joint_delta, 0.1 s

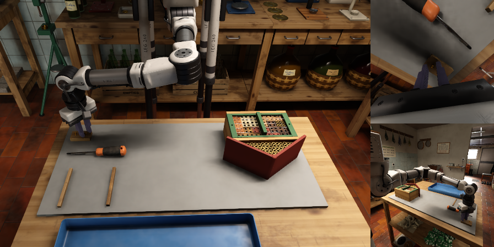R joints -6 91 99 105 92 82 -148, 582 -353 42, 0 1 -100, 76 -65 0, 20. Torso joints 642. Base. Camera 1328 -45 754, -74 5 -67, 5 100 2

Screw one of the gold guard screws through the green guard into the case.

R500500500501500500499480
